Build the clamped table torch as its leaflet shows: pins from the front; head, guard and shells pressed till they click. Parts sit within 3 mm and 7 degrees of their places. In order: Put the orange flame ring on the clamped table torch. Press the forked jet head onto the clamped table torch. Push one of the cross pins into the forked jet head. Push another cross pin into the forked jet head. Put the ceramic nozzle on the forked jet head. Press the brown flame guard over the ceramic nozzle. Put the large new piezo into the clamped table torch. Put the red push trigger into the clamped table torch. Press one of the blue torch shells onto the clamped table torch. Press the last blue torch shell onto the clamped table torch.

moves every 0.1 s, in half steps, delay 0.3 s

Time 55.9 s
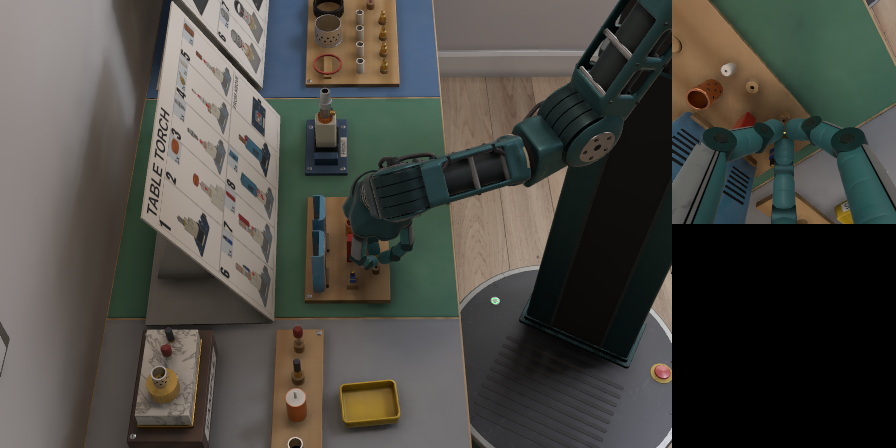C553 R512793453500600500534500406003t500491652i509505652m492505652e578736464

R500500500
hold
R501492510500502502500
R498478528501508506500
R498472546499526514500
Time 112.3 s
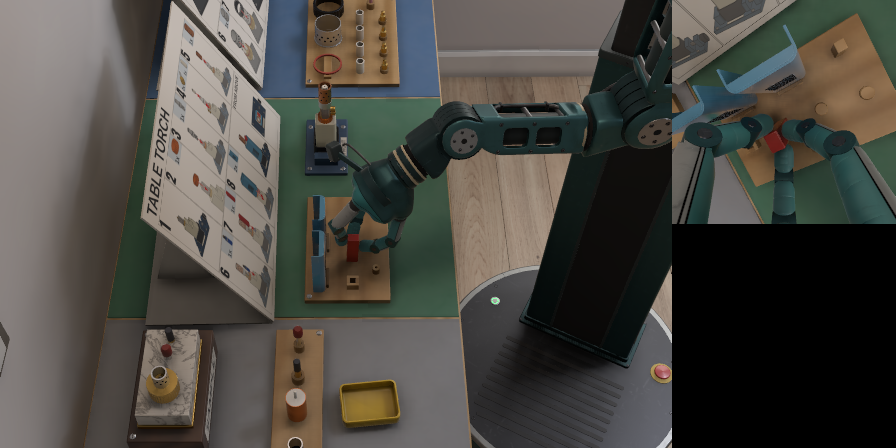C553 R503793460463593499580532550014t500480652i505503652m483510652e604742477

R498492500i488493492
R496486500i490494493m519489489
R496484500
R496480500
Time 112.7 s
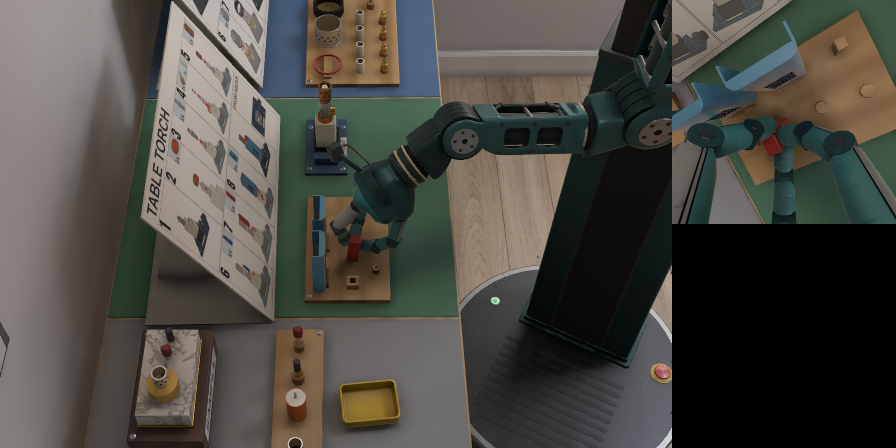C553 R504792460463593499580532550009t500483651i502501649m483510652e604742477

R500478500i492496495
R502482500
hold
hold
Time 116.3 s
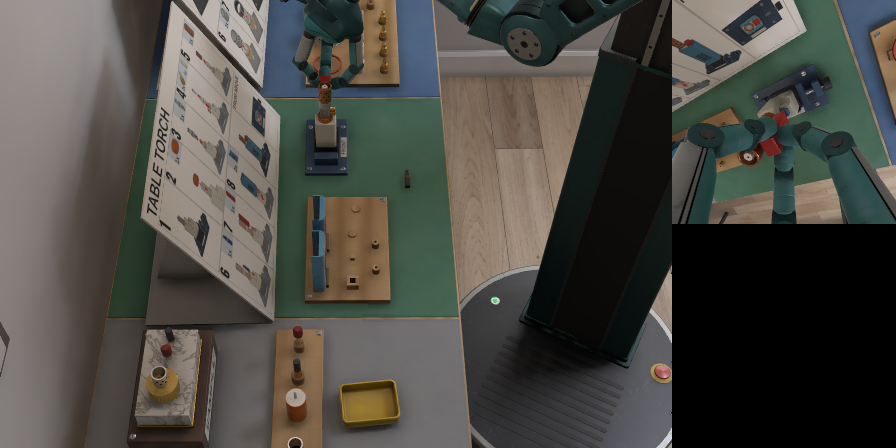C553 R491771523487598487583518553007t500484651i501501649m485509651e568728503

Rt499514492m517485487
R500502500t499514493m517485488
Rt499514493m517485488
Rt499514493m517485488
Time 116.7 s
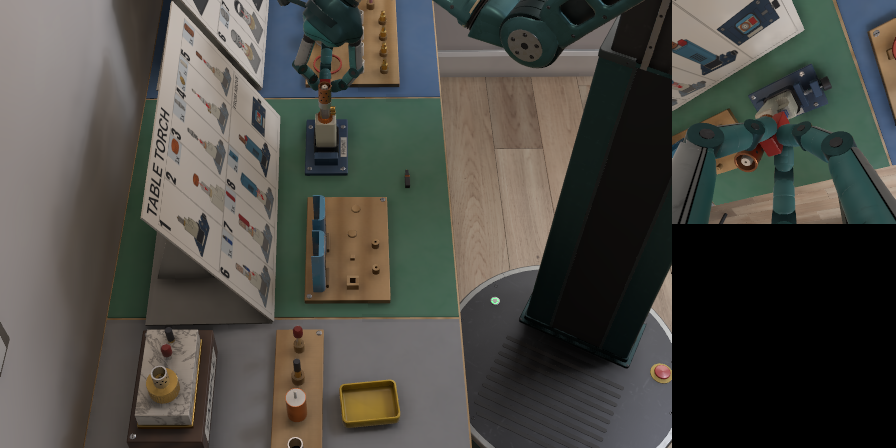C553 R492773523487598487583518552007t500484650i501501649m485509651e568729503

Rt499514493m517485488
R500504500t499514493m517485488
R500510500502502498500t499515493m517485488
R500512500t499515493m517485488
R500510498t499515492m517485487
R500506500t499514493m517485488
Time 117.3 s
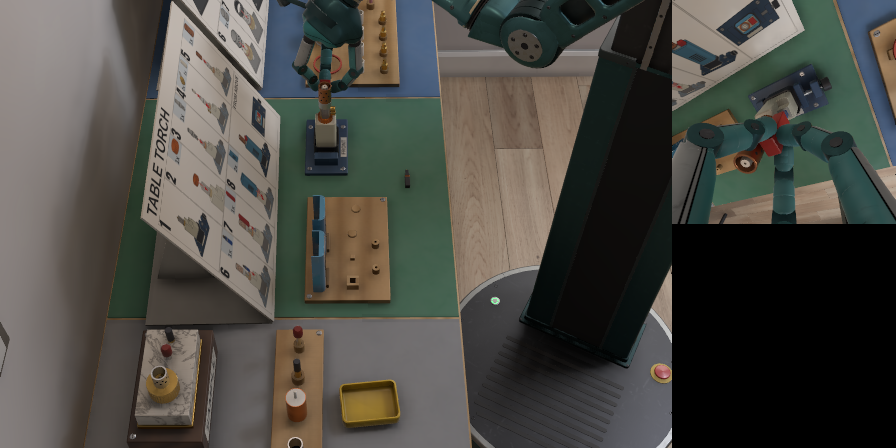C553 R491773523487598488583518552007t500483651i501501649m485508651e568729503

Rt499514493m517485488
Rt499514492m517485488
Rt499515492m517485488
Rt499515492m517484488
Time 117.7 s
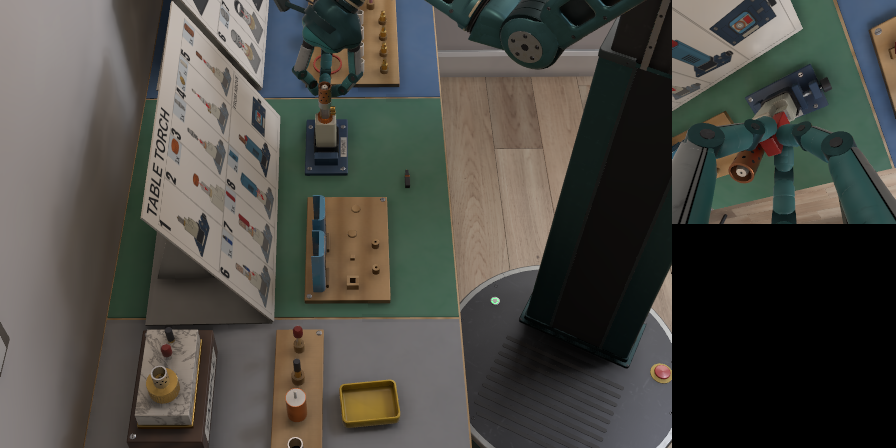C553 R491775523488599488584516552007t500484651i501501649m485508651e568729503

R500504498t499514493m517485488
R500508498t499514492m517484487
R500508500t499514492m517484487
Rt499514492m517484487
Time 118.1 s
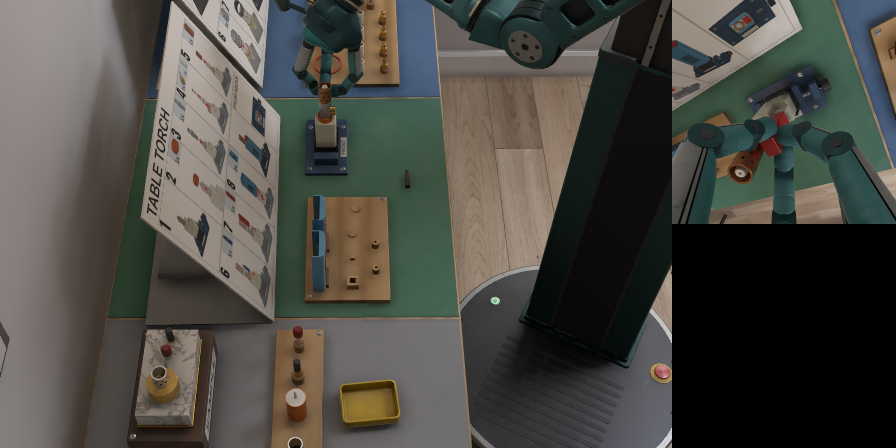C553 R491775523488599488584517552007t500484651i501501649m485509651e568729503

Rt499514492i497498498m517484487
Rt499514492m517484487
Rt499511495m513489491
Rt500504499i499499500m505496498
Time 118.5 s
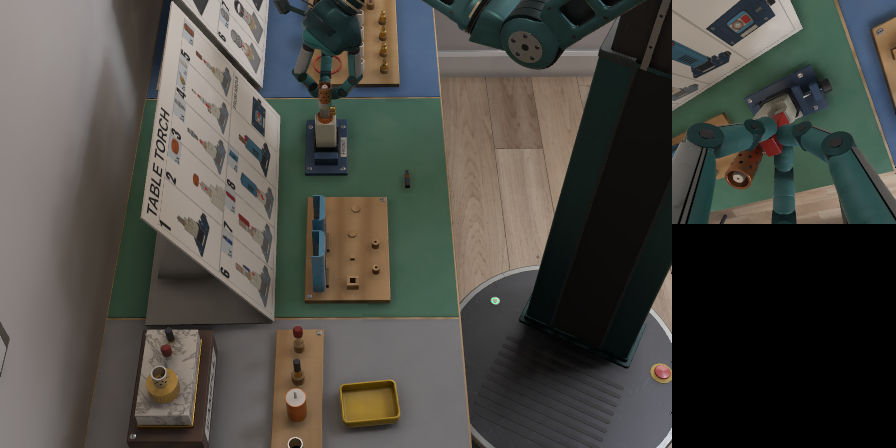C553 R491777523488599488584517552007t500484650i501501649m485508651e568729503

Rt500499500i501500500m499500500
Rt500499500i501501500
Rt500498500i502501500m499501500
Rt500498499i503502500m498501499
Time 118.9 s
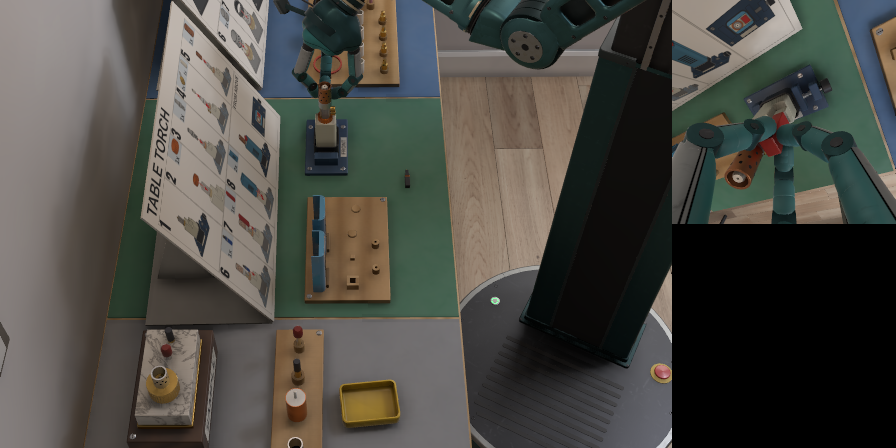C553 R491777523488599488584517552009t500482651i502501650m484509652e568729503

Rt500497499i503502500m497502499
hold
Rt500498501i505503501m499501501
Ri511506502
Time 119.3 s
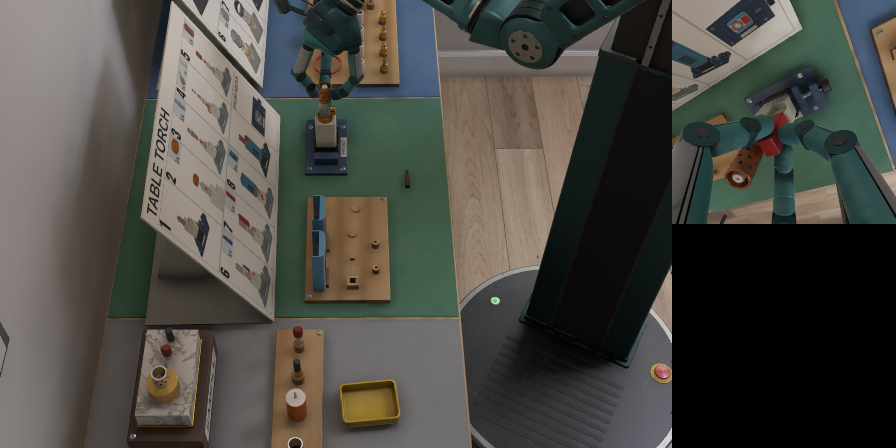C553 R491777523488599488584517552014t500480650i504502649m482510651e568729503

R502498500t500500501i513507502
R500490500t500501501i510506502
R500482500t500500501
R500472502i503502501
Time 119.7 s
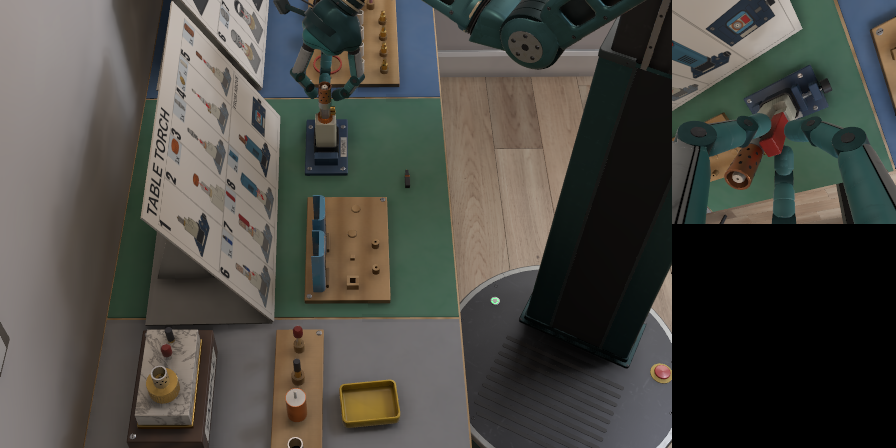C553 R491777523488599488584517552023t500478651i513507651m481511652e568729503

R500466504
R500476504
hold
hold
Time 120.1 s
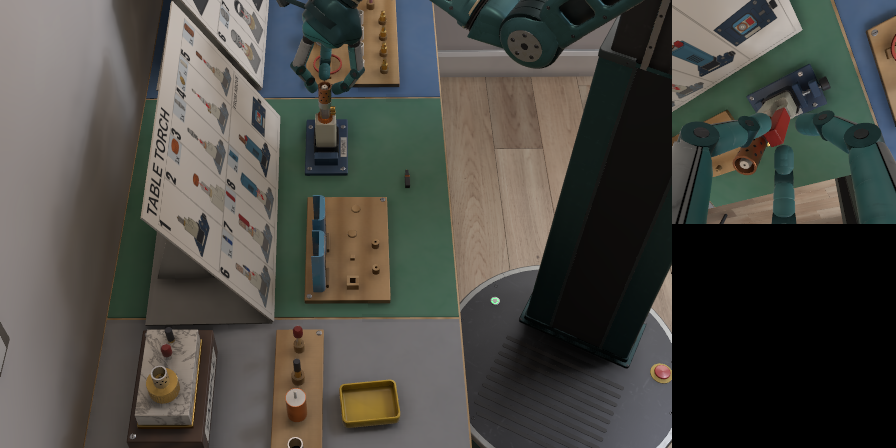C553 R491771524488599488584517552027t500478652i519511652m481511652e568728503

hold
R500474498t500494500i506503500m495503500
R501448492500498500500t500488500i510506500m490506500
R502444460502494504500t500485500i513508500m486508500
R505458423507490507500
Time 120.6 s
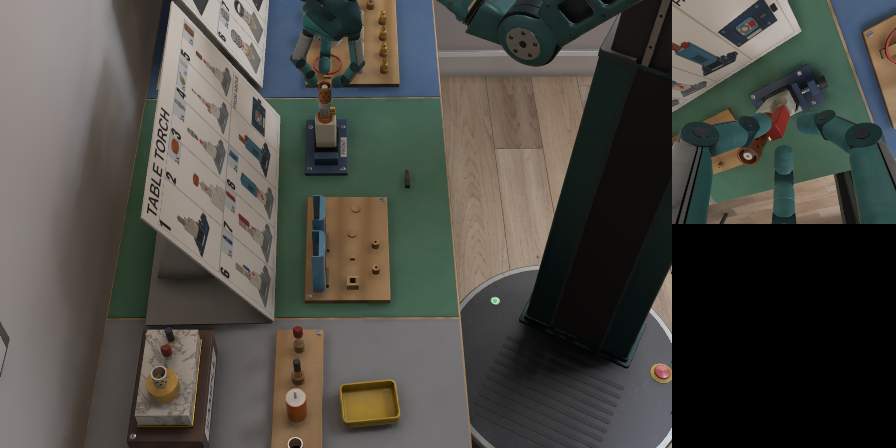C553 R492768524488599488584516552029t500477652i520511652m480511652e567728504

R507486403514484521500
R507510397519478534500
R509524393519472532500
R507528393518468517500
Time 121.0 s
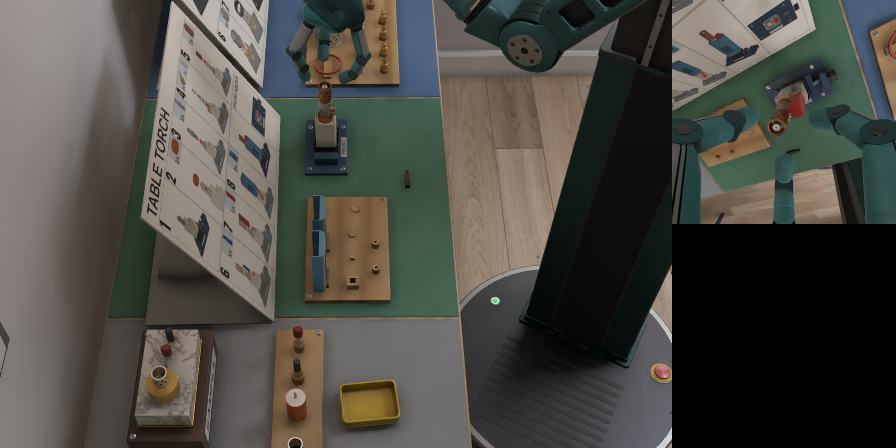C553 R492760511481598493578520559058t500462652i532519652m467519652e571732496

R501528400511468489500
R496526408505470463500
R494528410504474453500
R496530410504478457500
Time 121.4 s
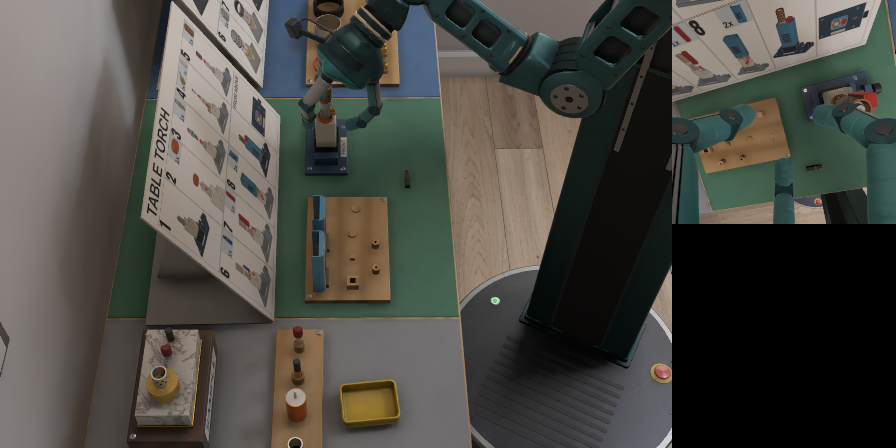C553 R493764490468595499562522575060t500462652i533519652m467519652e580737485

R499534420504486474500
R503534440501494490500
R505526467
R503512492
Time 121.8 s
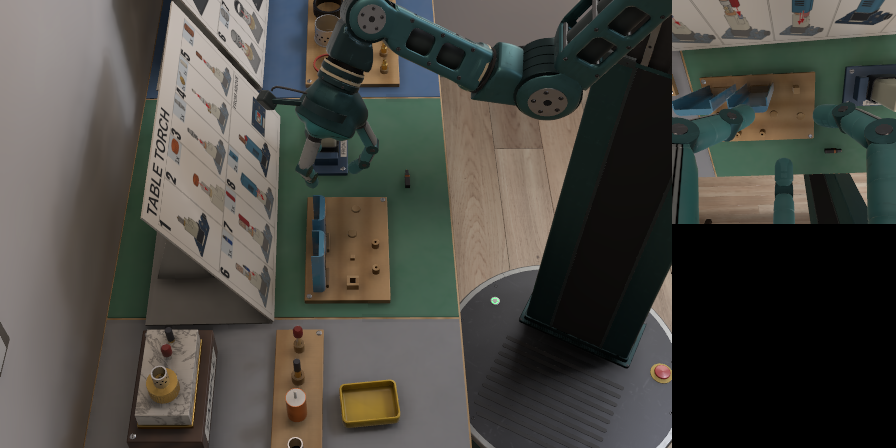C553 R493771471498600500551501586060t500462652i533519652m467519652e566732480

R500504500
R498502502
hold
hold
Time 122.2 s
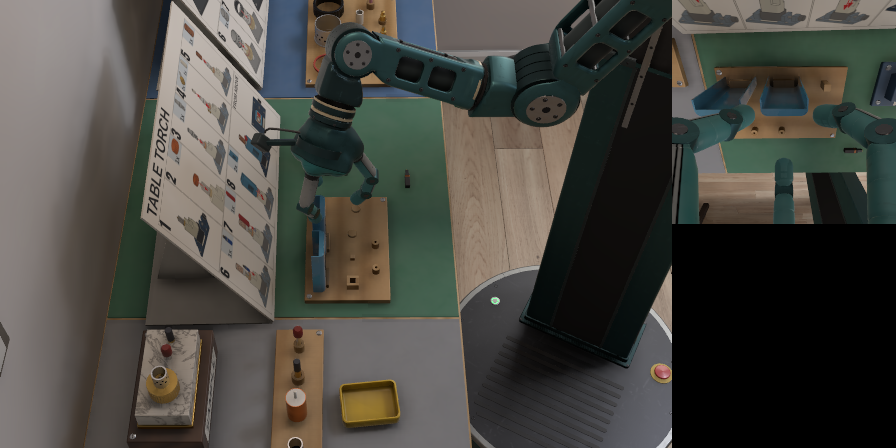C553 R494775465500600500550500587060t500462652i533519652m467519652e567732479

hold
hold
R500510500500498500500
R498522500500496500500
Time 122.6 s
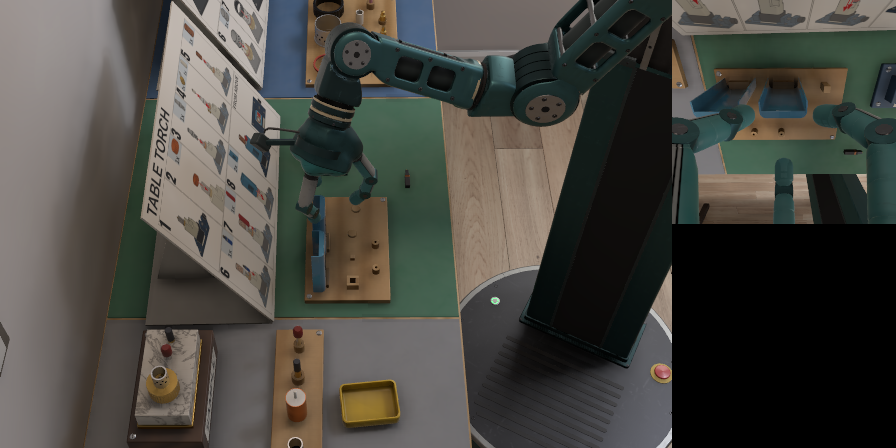C553 R494776465500600500550500587060t500462652i533519652m467519652e567732479

R498524498
R500522498
R502516500
R500510500
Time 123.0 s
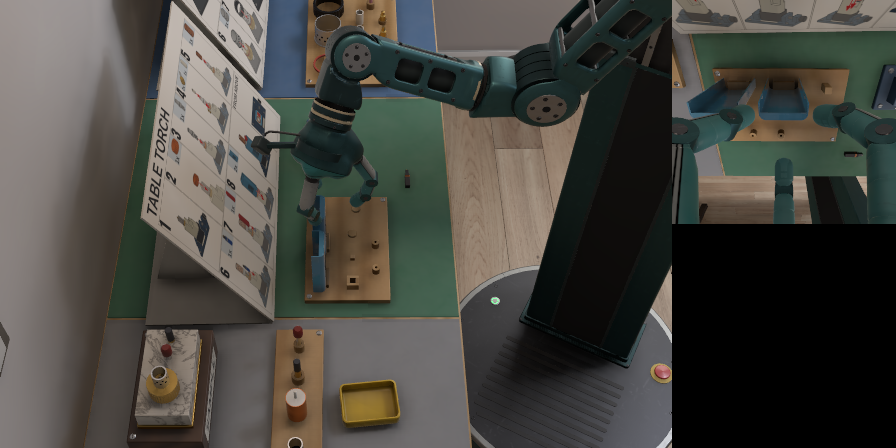C553 R494779465500600500548500587060t500462652i533519652m467519652e567732479

R500504500
R500502500
hold
hold
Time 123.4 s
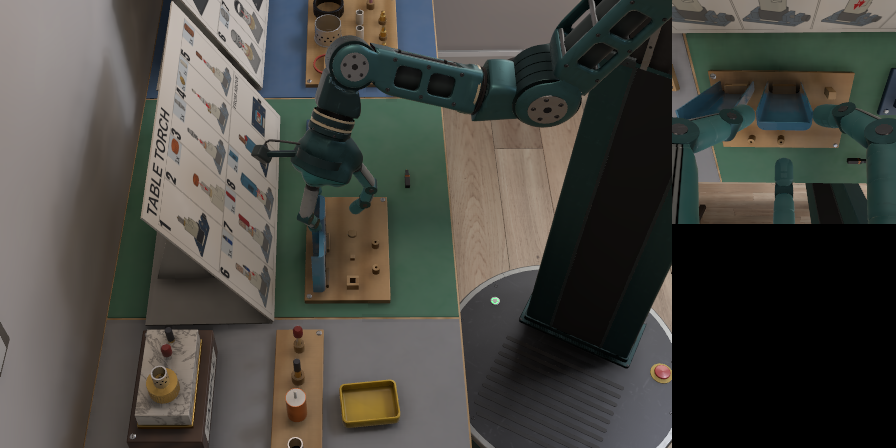C553 R494782465500600500548500587060t500462652i533519652m467519652e567733479

Rt500502500i498499500m502499500
Rt500508500i496498500m506496500
Rt500505500m509495500
Rt500500501i499500500m501499500
Rt500511496i483490494m513493495
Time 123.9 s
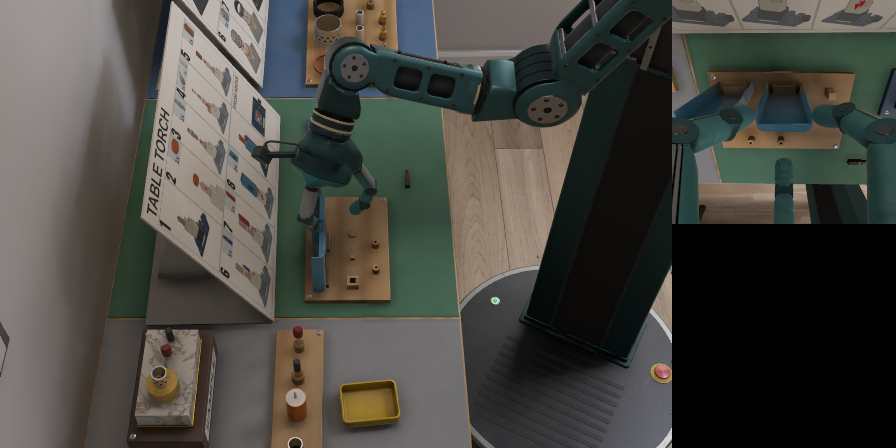C553 R494782465500600500548500587058t500463652i532519652m467519652e567733479

Rt500525489i467481483m527485485
Rt500535482i458476472m537479475
R500496500i460477473m527485481
R500490500t500536482i457475471m513493492
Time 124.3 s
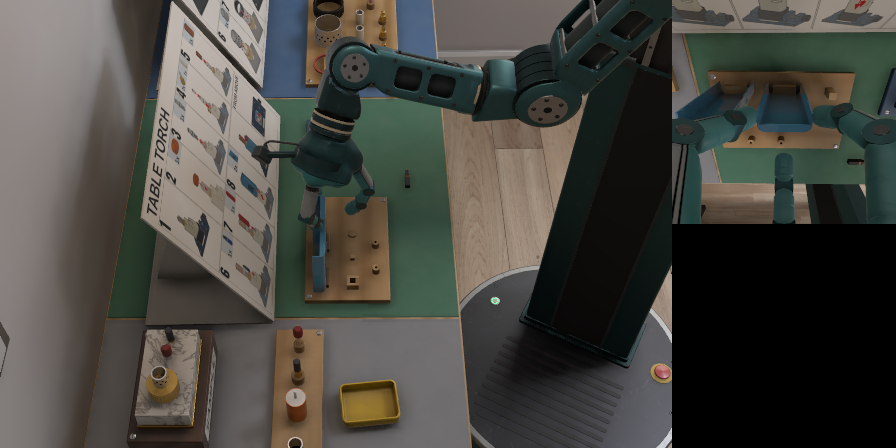C553 R494782465500600500548500587047t500466652i530517652m477513650e568733479

R500484500t500535483i457475472m499500505
R500482500m496503508
R500480500t500533484i458476474
R500480500t500532485i460478476
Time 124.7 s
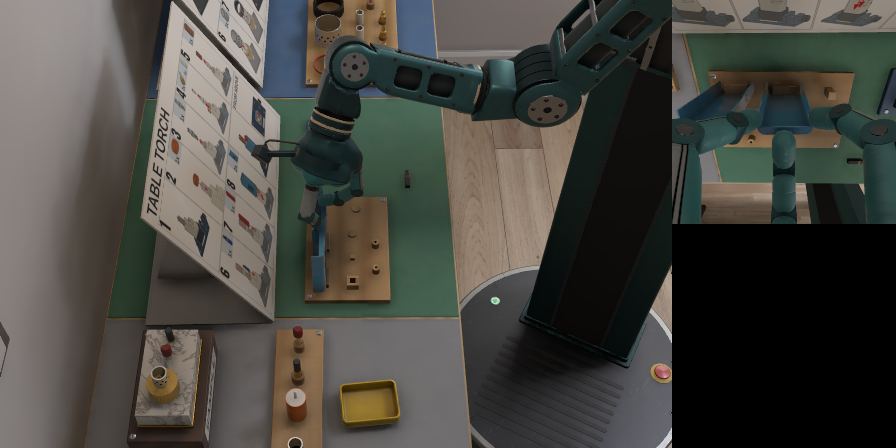C553 R493780465500600500548500587033t500468651i529517652m507496631e567733479

R500486500t500530487i463479479m497502502
Rt500527489i466481482m495503503
Rt500526490i468482484m494504504
Rt500525490i469482484m495503503
